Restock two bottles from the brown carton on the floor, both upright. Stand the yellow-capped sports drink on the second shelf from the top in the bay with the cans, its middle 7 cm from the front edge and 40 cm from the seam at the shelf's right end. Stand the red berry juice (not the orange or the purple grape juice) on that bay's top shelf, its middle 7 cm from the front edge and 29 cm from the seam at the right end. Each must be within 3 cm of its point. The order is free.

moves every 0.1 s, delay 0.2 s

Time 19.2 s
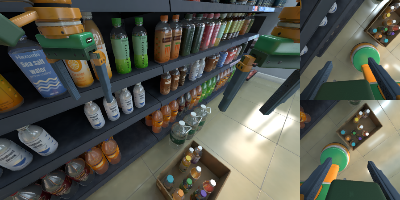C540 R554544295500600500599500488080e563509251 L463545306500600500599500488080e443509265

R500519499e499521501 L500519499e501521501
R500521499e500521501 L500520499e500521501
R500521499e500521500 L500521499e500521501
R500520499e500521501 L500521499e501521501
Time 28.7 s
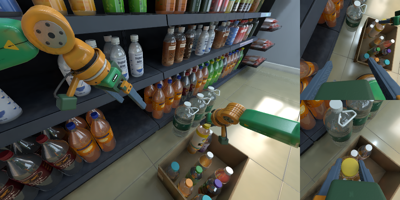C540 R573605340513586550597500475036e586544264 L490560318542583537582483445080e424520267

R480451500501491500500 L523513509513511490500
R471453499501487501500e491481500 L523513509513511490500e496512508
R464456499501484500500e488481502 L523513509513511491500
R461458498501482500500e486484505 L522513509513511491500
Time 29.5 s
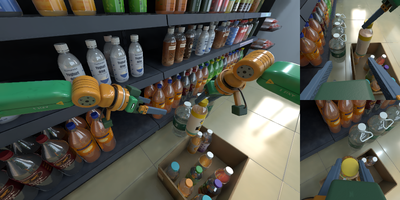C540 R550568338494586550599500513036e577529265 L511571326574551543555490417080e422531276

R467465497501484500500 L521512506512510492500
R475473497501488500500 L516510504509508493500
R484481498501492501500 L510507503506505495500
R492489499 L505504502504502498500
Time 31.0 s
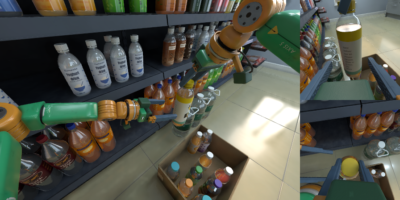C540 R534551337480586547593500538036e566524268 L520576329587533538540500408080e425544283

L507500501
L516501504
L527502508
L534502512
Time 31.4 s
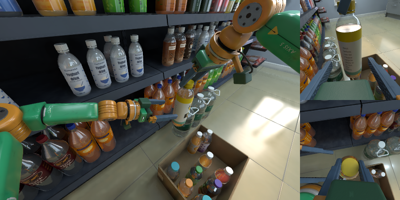C540 R534551337481586547593500538036e566524268 L524577330587533538540500408080e427546285

L534500513
L529499511
L521498508501500499500
L513499505
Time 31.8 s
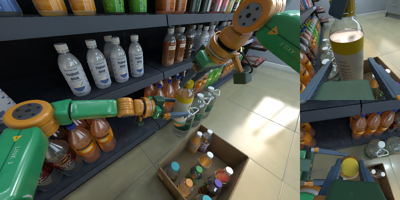C540 R534551337481586547593500537036e566524268 L537577335587533537540500408080e440547291

L506499503
hold
hold
L499499499500500500469
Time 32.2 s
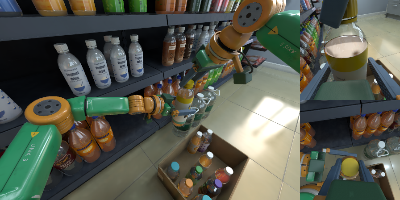C540 R534551337480586547593500538036e566524268 L541577337587532537539500408080e444546292

hold
hold
hold
R499500499500500500525
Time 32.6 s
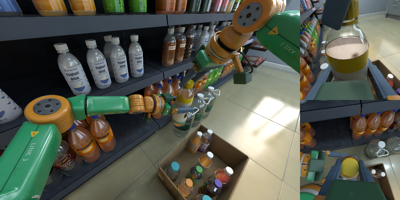C540 R534551337480586547593500538036e566524268 L541577337587532537539500408061e444545292

hold
hold
L500498498
hold
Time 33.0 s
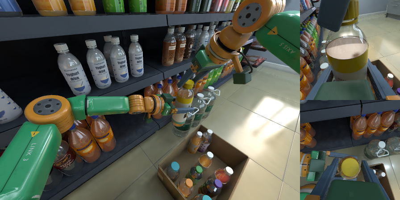C540 R534551337480586547593501538061e566524268 L541577337587532537539500408061e444546292

R500497497 L499499501
R502493494 L497499505
R504488489 L493496510500499500500
R506486483 L489492513501498500500
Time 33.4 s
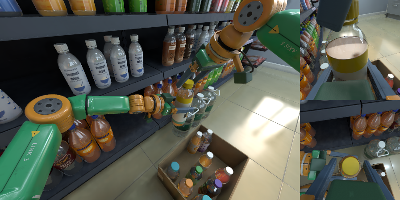C540 R534550336480586547593501538061e566523268 L541578338587532537539500408061e446543292

R511491475500501499500 L483483512501495500500
R515499470500503499500 L478473508500491500500
R519513471500507500500 L472462502499488500500
R522527475499511500500 L468454498500486500500e464500489
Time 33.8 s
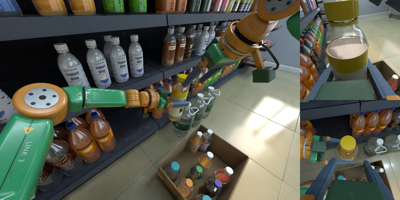C540 R539547327482586548593500536061e573522262 L534572343584532543545500411061e444535289

R524538480498516500500 L466451497501485499500e469495486
R525544484498519500497 L465450498501485499500
R525546485499519500500e519516486 L466450497501485499500
R526545485499519499500e516515487 L466450497501485499500
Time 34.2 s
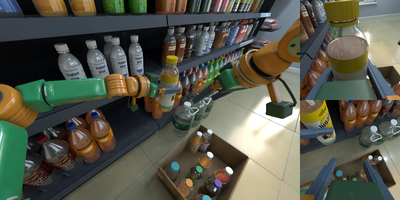C540 R550564319494585552599501511058e586528254 L518550343572533561565500424061e431532282

R526545485498520499500e513515490 L465450497501485499500
R526546485498520500500e511516493 L465450497501485500500
R525545485499519500500 L467452497501485500500
R526545484499519499500 L469456497501486499500
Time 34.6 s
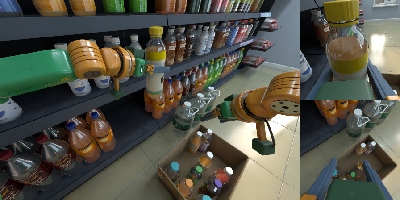C540 R561583313508586551599501483058e592535249 L504530342557533575580500440061e427523273

R526545484499520499500 L476467497501490499500
R525545485499520500500 L484478498501493500500
R525545485499520500500 L492488499
R525544485499520499497
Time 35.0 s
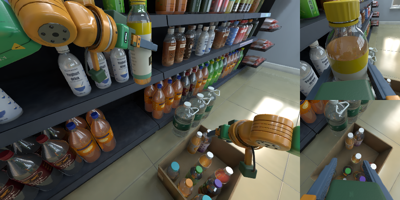C540 R572602308522586546590501456058e596543247 L495518342546533582587500451061e427519269

R525544484499520499500 L499498499
R525544484500519500500e502523501
R525544484500519500500e501523502
R524544484500520500500e499521504 Le501500501
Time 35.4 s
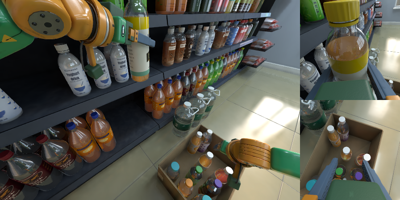C540 R582622301534586538574500432055e597551247 L495518342546532583587500451061e427519269

R522542485500519500500
R521539486499517500500
R515528489500512500500
R509517493500508500500
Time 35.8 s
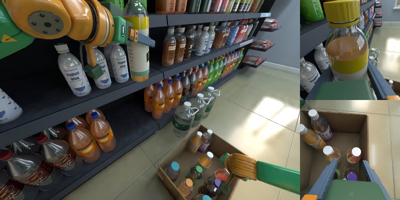C540 R592639296542587527554500416055e596559249 L495518342546532583587500451061e427519269

R505508497500504500500
R501502499
hold
hold
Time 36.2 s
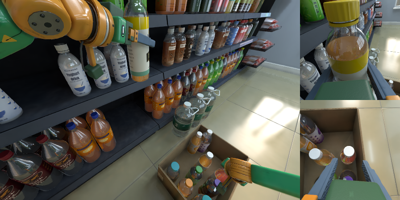C540 R594643295544587525549500413055e596561250 L495518342546532583587500451061e427519269

hold
hold
R500499500
R500499501
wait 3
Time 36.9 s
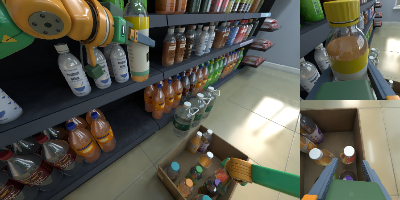C540 R594642295543587525550500413055e596561250 L495518342546532583587500451061e427519269

R503505502
R508512505
R513520508
R516525511
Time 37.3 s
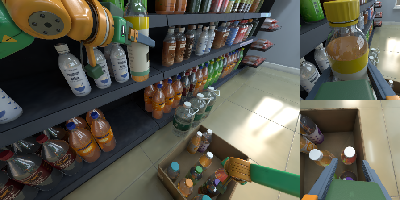C540 R596646297543587525550500413055e595562251 L495518342546532583587500451061e427519269

R515525510
R512522508
R508516505e495512504
R505511503
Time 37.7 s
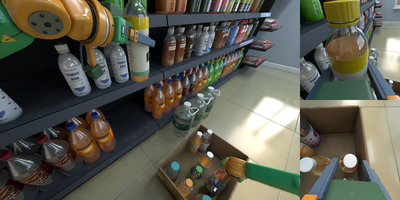C540 R601655300544587524549500413055e592567255 L495518342546532583587500451061e427519268

R503505501
hold
hold
R499499499500500500464
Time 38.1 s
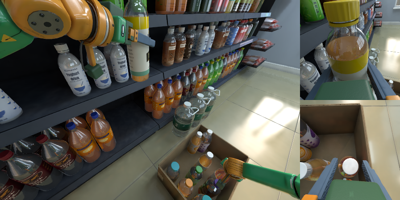C540 R603658301543587525550500413055e591569256 L495518342546532583587500451061e427519269

hold
R500499500
hold
hold
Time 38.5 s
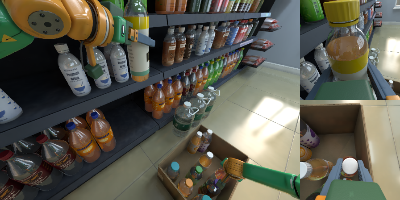C540 R603658301543587524550500413032e592569256 L495518342546532583587500451061e427519269

R500499500501500500500
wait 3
R500498500 L499497498
R500495500e500496500 L499494498e501494500
R500490500e499492500 L500490498e501490500
R499485499e499488501 L499486498e501487501
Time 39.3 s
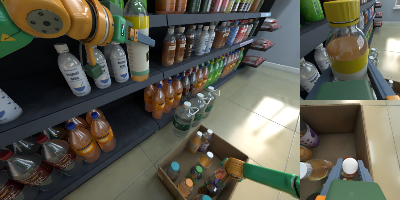C540 R603658301543587525550500413032e591569255 L495518341546533583587500451061e427518268

R499482499e499485501 L498483498e501485501
R499478499e500481500 L498481499e500482501
R499475499e500478500 L499477499e501479501
R499473499e501476500 L499475498e502478501
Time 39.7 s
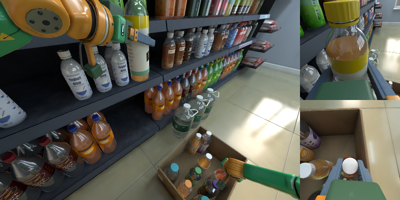C540 R603658301543587525550500413032e591570255 L495518342546533583587500451061e427520268

R500470500e502476499 L499472498e503477501
R500472500e501477499 L499473498e502477501
R500474500e500477500 L498475498e501477501
R499475499e500478501 L498477498e501478501
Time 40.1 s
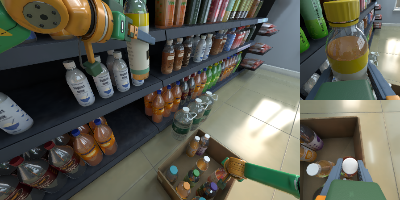C540 R603656301543587525549500413032e592568254 L495516341546533583587500451061e427518268

R499476500e499478501 L498478499e501479501
R499478499e499480501 L499478498e501479501
R499477499e499479501 L499478498e501479501
R499475499e500478501 L499477498e501479501
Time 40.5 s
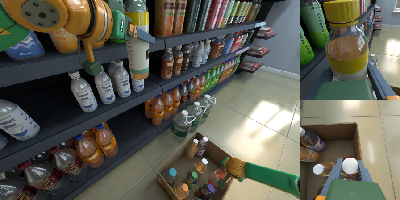C540 R603657301543587525550500413032e592568254 L495516341546533583587500451061e427518268

R499476500e500479501 L498478498e501479501
R499477499e499480501 L498478498e501479501
R499477499e500479501 L499477498e501479501
R499476499e500479501 L499477498e501479501
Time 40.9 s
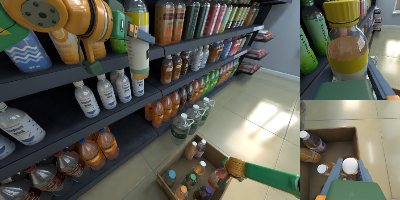C540 R603657301543587525550500413032e592569254 L495516341546533583587500451061e427519268

R499476500e499479501 L499478498e501479501
R499477499e499480501 L498479498e500480501
R499477499e499479501 L498479499e501479501
R499476499e500478500 L498477498e501479501
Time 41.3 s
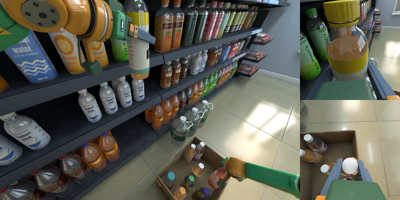C540 R603657301543587525550500413032e592569254 L495516341546533583587500451061e427519268

R499476499e500479501 L499476498e501479501
R499476499e499479501 L499477498e501479501
R500477499e499479501 L498478498e501479501
R499477499e499480501 L498479498e500480501
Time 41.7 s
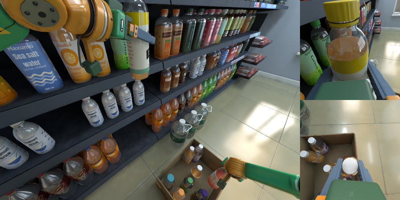C540 R603656301543587525550500413032e592568254 L495516341546533583587500451061e427518268

R499476499e500479501 L498477498e501479501
R499476499e499479501 L499477498e501479501
R499477499e499479501 L499478498e501479501
R499477499e499479501 L498478498e501479501
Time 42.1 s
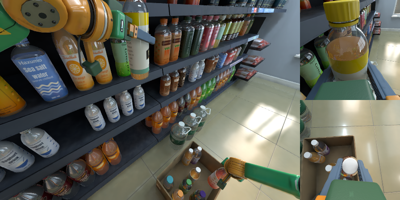C540 R603657301543587525550500413032e592569254 L495516341546532583587500451061e427519268

R499475499e500478501 L498477498e501479501
R499476499e499479501 L498478498e501479502
R499476499e499479501 L498477497e501478502
R499475499e499478501 L498475498e501478501
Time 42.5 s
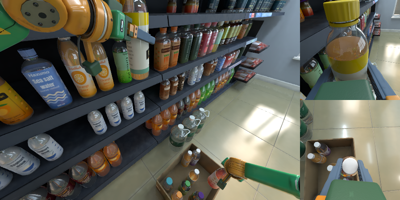C540 R603657301543587525550500413032e592569254 L495517341546533583587500451061e427519268

R499475499e500478501 L498476498e502478501
R499476499e500479501 L498478498e501479501
R499476499e499479501 L499478497e501479501
R499476499e499479501 L499477498e501479502
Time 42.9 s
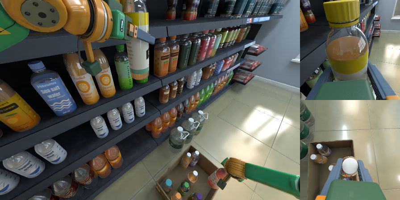C540 R603657301543587525550500413032e592569254 L495516341546533583587500451061e427519268

R499475499e499478501 L498476498e501478502
R499475499e499477501 L498476498e501478501
R499476499e499478502 L498478497e501478501
R498479499e498480503 L498480497e500479501
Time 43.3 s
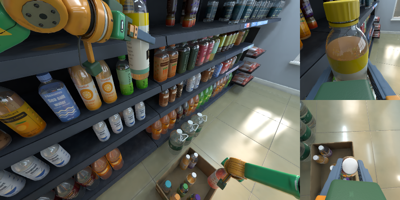C540 R603657301543587525550500413032e592569254 L495516341546533583587500451061e427519268

R499482499e497483503 L498483498e499481501
R499485499e498486502 L498487498e500485501
R499489498e499492502 L498491498e500491502
R499493498 L498494498
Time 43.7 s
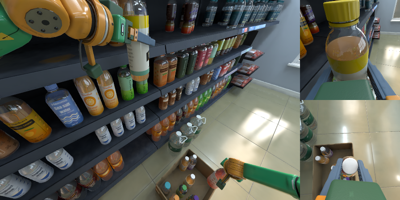C540 R603658301543587525550500413032e591569255 L495518341546532583587500451061e426518268

hold
hold
hold
L493492496500497499500
L487485496500494499500
